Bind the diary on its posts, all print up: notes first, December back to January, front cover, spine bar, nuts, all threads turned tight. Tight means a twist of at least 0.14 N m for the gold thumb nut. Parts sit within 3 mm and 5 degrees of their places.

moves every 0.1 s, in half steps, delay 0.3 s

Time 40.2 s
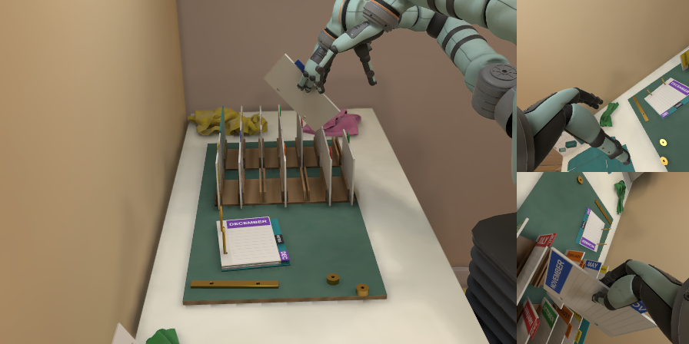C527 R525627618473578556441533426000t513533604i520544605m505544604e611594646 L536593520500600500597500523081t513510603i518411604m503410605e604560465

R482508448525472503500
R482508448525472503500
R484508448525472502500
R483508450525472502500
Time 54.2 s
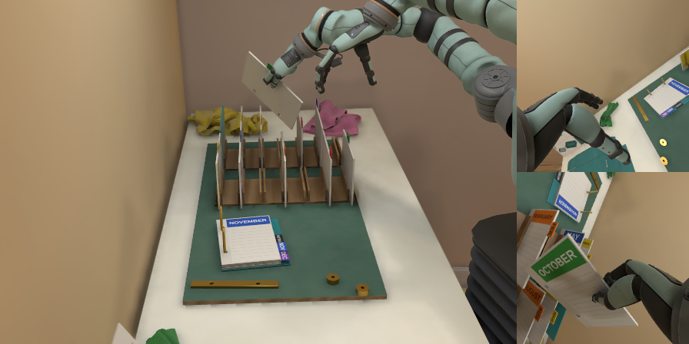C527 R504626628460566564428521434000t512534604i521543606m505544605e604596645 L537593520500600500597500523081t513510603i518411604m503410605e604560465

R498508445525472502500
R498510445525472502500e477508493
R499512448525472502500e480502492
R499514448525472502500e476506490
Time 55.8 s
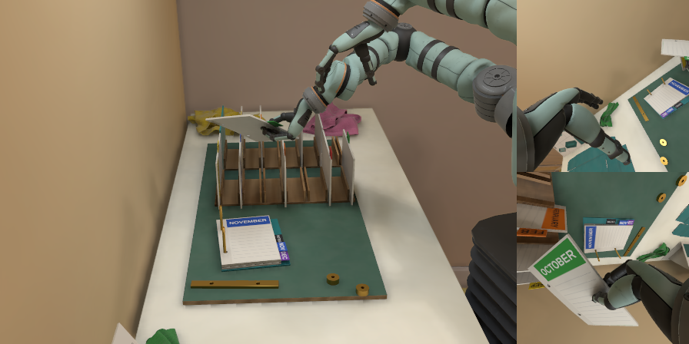C527 R500640584409517537488576436000t512533604i521543606m505544605e586605638 L537593520500600500597500523081t513510603i518411604m503410605e605560465

R500524463525472502500
R500526463525472502500
R499528465525472502500
R500532468525472502500
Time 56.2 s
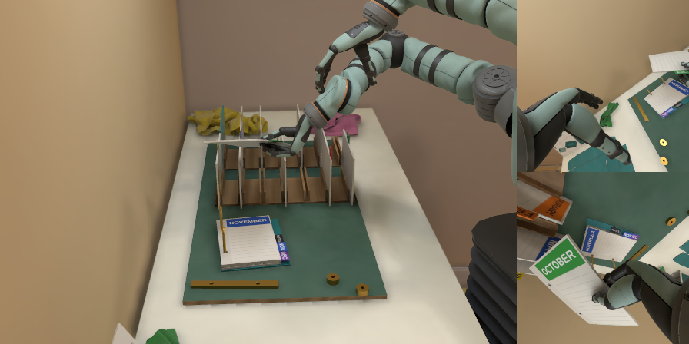C527 R499646575402510520498587450000t512533604i521543606m505544605e582609636 L537593520500600500597500523081t513510603i518411604m503410605e605560465

R499536470525472502500
R499542470525472502500
R500546474526472504500
R501550477525474503500
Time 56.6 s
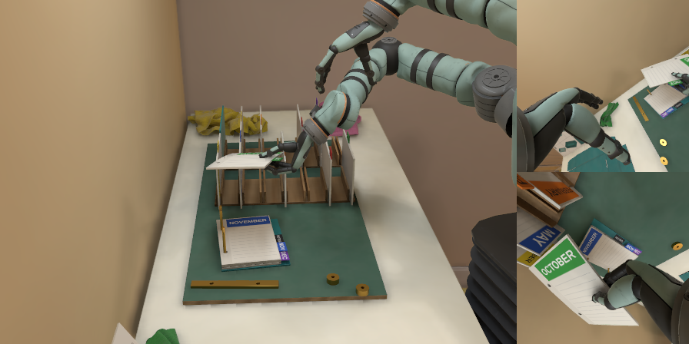C527 R498653567400507500506595469000t512533604i521543606m505544605e578612633 L537593520500600500597500523081t513510603i518411604m503410605e605560465

R500550478523474501500t508536477i492477487m498484490
R500546478522476500500
R502534486516482502500
R502520490510490502500
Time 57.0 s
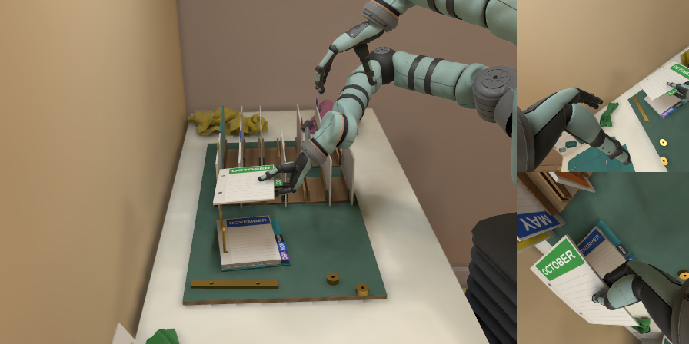C527 R497664561402507481509599489000t513533604i521543606m505544605e574617630 L537593520500600500597500523081t513510603i518411604m503410605e605560466

R502506494504496500500
hold
R503496499
hold
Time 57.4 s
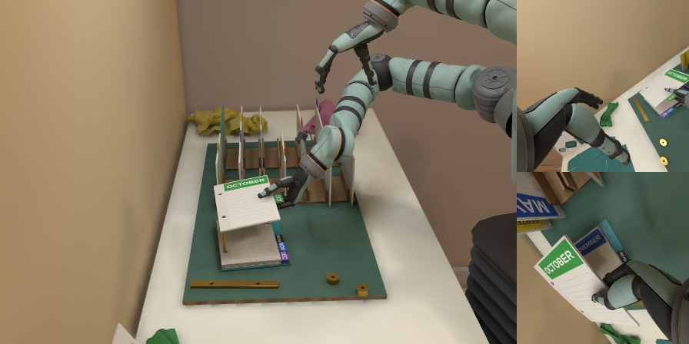C527 R497672558405508470509600501000t513533604i521543606m506544605e572621628 L536593520500600500597500523081t513510603i518411604m503410605e605560466

R503498499
R503506497499500504500
R504514495496502505500
R506518496494502504500
R506520496493502506500
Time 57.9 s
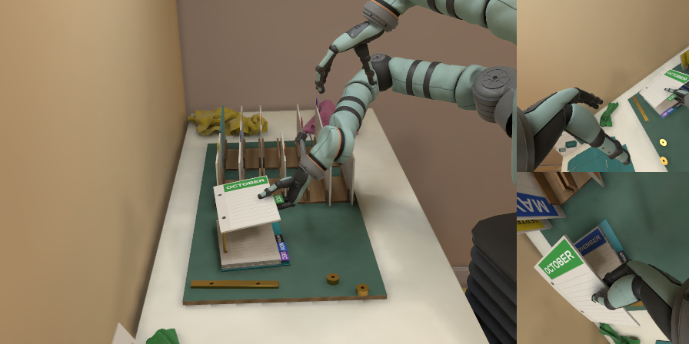C527 R497672558405509470509600501000t513533604i521543606m506544605e572621627 L537593520500600500597500523081t513510603i518411604m503410605e605560466

R504518495494502504500
R502514494497500503500
R501510496
R500508500500500500500
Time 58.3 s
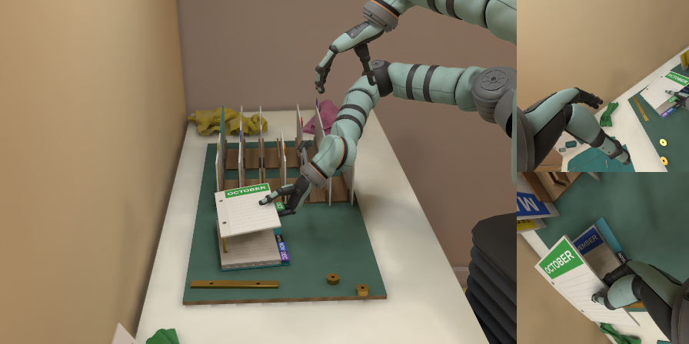C527 R497676558404504471505600497000t513533604i521543606m506544605e572625627 L537593520500600500597500523081t513510603i518411604m503410605e605560466

R500510500500502496500
R501512498500500494500
R501510496501500492500
R501508498501500492500
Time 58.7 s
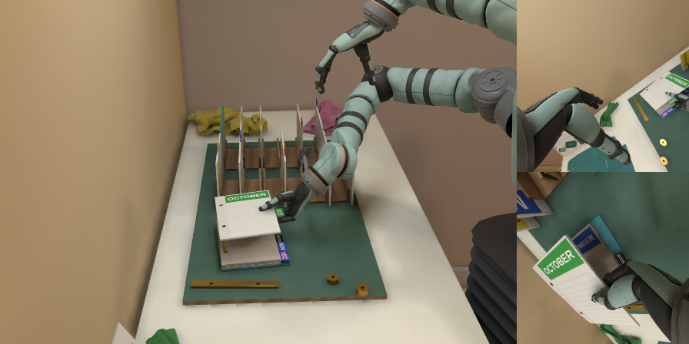C527 R497679557404503471504600495000t513533604i521543606m506544605e572628627 L537593520500600500597500523081t513510603i518411604m503410605e605560466

R503502499500500494500
hold
R503496499
hold
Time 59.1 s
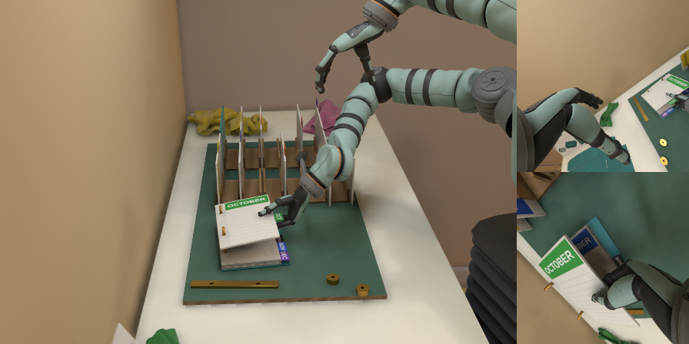C527 R497683557405508471510599495000t513533604i521543606m506544605e571628626 L537593520500600500597500523081t513510603i518411604m503410605e605560466

Rt505529485i494482491m498488493
R503498499501500498500t502511496i498494498m499496498
R503502499501500496500t500499500i500501500m500501500
R501504498502500494500t500499500i500501500m500501500
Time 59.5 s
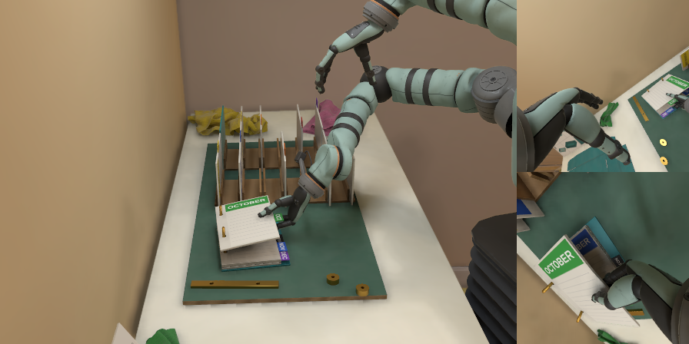C527 R497683557405510471511599495000t513533604i521543606m506544605e571628626 L537593520500600500597500523081t513510603i518411604m503410605e605560466

R501502498501500492500t500499500i500504501m500501500
R503502499501500492500t500499499i500504500m500502499
R504504500501500492500t501496499i501509500m500506499
R511502500500500494500t500490499i500515498m500511500
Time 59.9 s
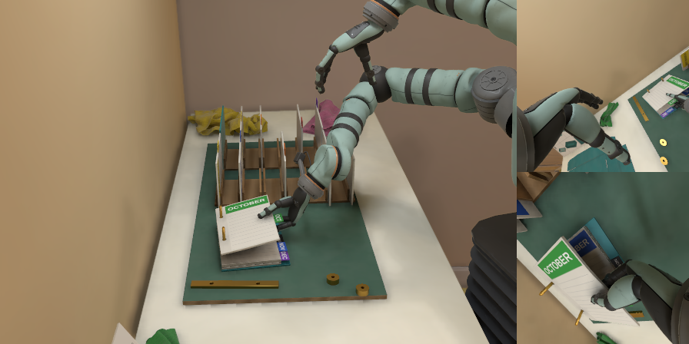C527 R497684557405513472514599496001t513530605i520543606m506546605e570628625 L537593520500600500597500523081t513510603i518411604m503410605e605560466

R521500502501500496500t500490500i499515498m500511501
R542496504t500494501i499509499m499507501
R561492505i500502500
R570488509498504499500
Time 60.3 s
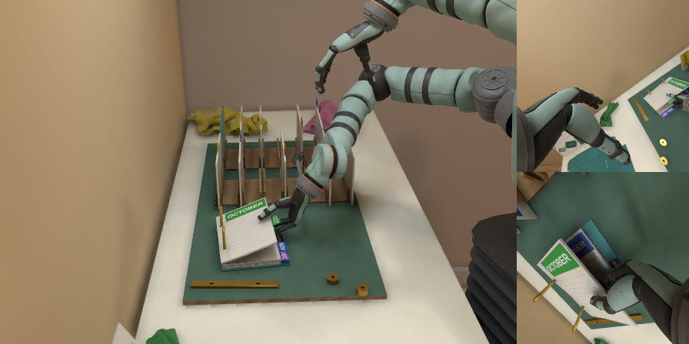C527 R497686557406518472520598497012t513526604i521551606m506552604e570626624 L537593520500600500597500523081t513510603i518411604m503410605e605560466

R567482510494508500500
R539474511487516501500
R508466512480524503500
R493464512476528501500
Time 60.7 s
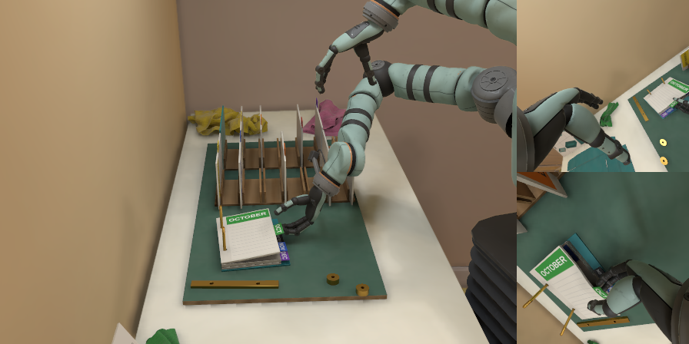C527 R511685559405519473521598495026t513520605i520559605m505559605e575624631 L537593520500600500597500523081t513510603i518411604m503410605e605560466

R489462511476530501500
R489460511475530503500
R490460513475530503500
R490460513476530501500
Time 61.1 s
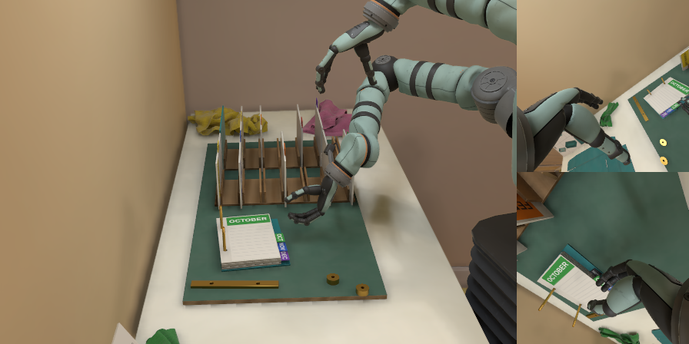C527 R512679562402516486518596479026t513520605i520559605m505559605e577623633 L537593520500600500597500523081t513510603i518411604m503410605e604560466

R491460511478530502500
R489462511477530504500
R488462513477530504500e497490497
R486464514475530503500
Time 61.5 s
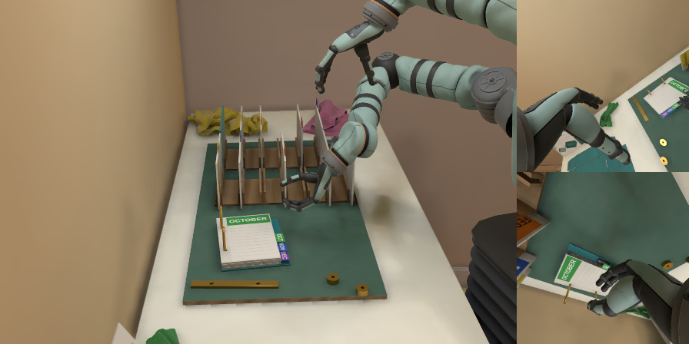C527 R509670567401514509509589456026t513520605i520559605m505559605e578621634 L537593520500600500597500523081t513510603i518411604m503410605e605560466

R486466514476530501500
R487470516478530502500
R484472519477530504500
R483474521475530503500
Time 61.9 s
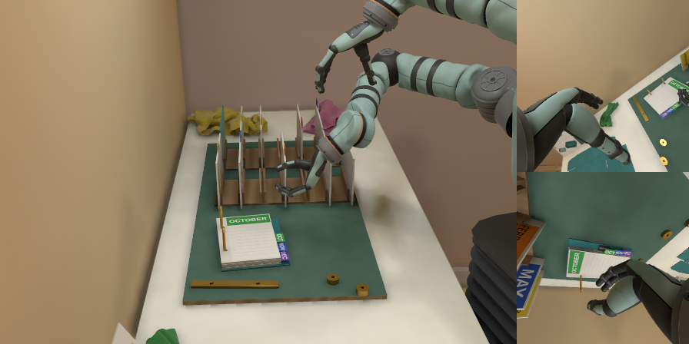C527 R506663570405515526497581442026t513520605i520559605m505559605e578620634 L537593520500600500597500523081t513510603i518411604m503410605e605560465

R481478520476530501500
R480482522478530502500
R479484526477530504500
R478488528477528504500
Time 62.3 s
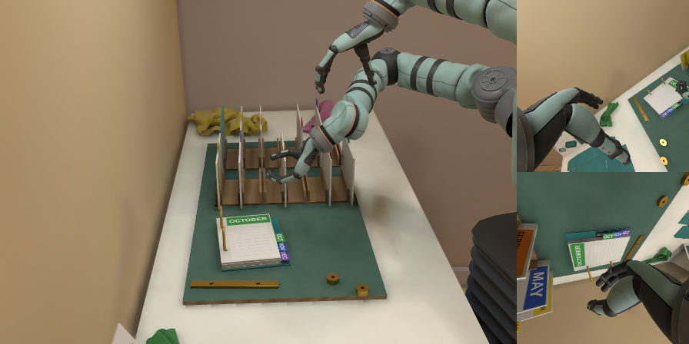C527 R503658575413521544481569430026t513520605i520559605m505559605e578619633 L537593520500600500597500523081t513510603i518411604m503410605e604560465

R477490530475528503500
R475490529476530501500
R475490529478530502500
R475492529477530504500
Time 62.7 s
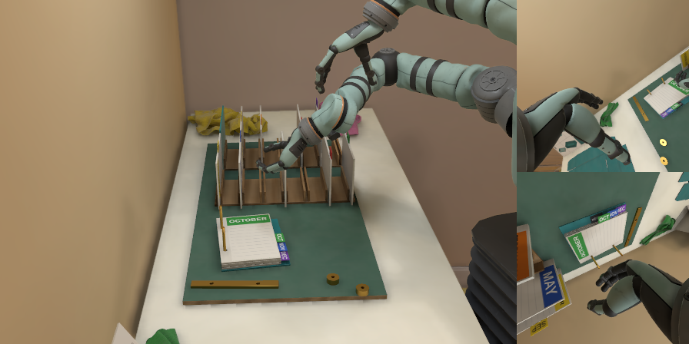C527 R498656581424529558464556425026t513520605i520559605m505559605e577619633 L537593520500600500597500523081t513510603i518411604m503410605e605560465

R477492532477530504500
R477490532478530502500
R477490532476530501500
R475490529475530503500
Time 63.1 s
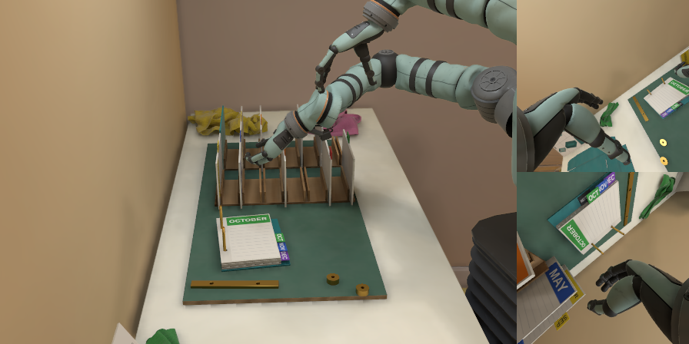C527 R492655588438540567446541426026t513520605i520559605m505559605e576620632 L537593520500600500597500523081t513510603i518411604m503410605e605560465

R475490531477528504500
R477490532478528502500
R477490532478530502500
R477490532477530504500
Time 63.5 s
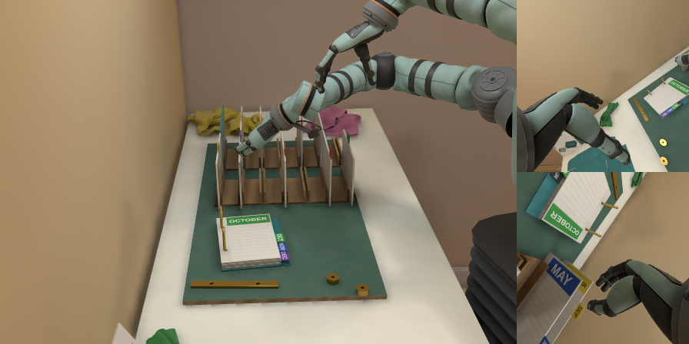C527 R486654596454553571430527434026t513520605i520559605m505559605e575621631 L537593520500600500597500523081t513510603i518411604m503410605e605560465

R477490532477530504500
R476490533475530503500
R477492532475528503500
R477496532478528502500
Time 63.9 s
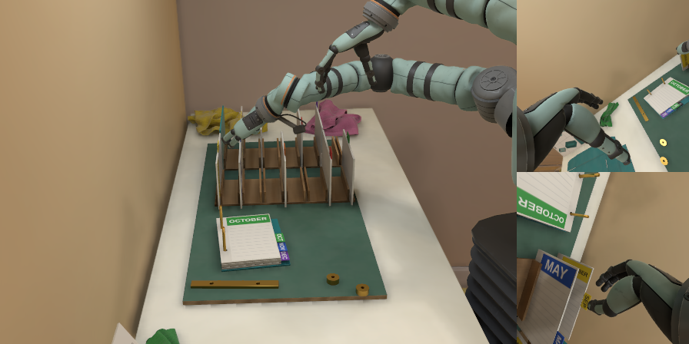C527 R481653603469565570416516448026t513520605i520559605m505559605e573622628 L537593520500600500597500523081t513510603i518411604m503410605e605560465

R477498532478530502500
R477500532477530504500
R479504530477530504500
R482508529480528503500
